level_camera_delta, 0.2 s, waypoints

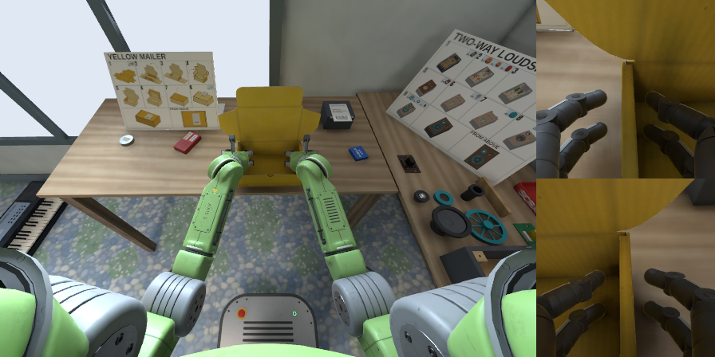R 119 608 528, -1 64 77, 100 1 1, 36, tips 18 -27 146, 18 26 147, -18 26 147, -18 -29 146. L -110 606 529, 1 62 78, 100 -1 -1, 36, tips 18 26 147, 18 -26 147, -18 -26 147, -18 26 146. Base. Head 0 55. Camera 646, 0 82 57, 100 0 0

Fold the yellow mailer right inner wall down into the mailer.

R500500502503502501499t500500500i500500500m500500500r500502500 L501504500501500499499t500500500i500501500m500500499r500501500 B500500500 E500499
